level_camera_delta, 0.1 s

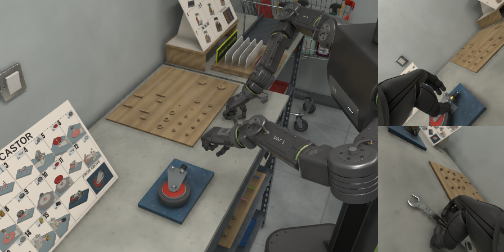R 179 941 1266, 0 100 0, -99 0 -11, 13, tips 14 21 90, 14 58 91, 5 36 62, -8 34 56, -18 33 50. L 72 781 902, -25 96 16, 80 29 -53, 24, tips 13 -21 105, 20 -57 105, 5 -57 105, -8 -34 56, -17 -33 50. Base. Camera 938, 0 61 79, 100 0 0

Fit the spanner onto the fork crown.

R500501500500500500498t500502500i500497501m500500500r500500500l500500500 L500500500500500500499t500499500i500500500m500500500r500501500l499500499 B500500500
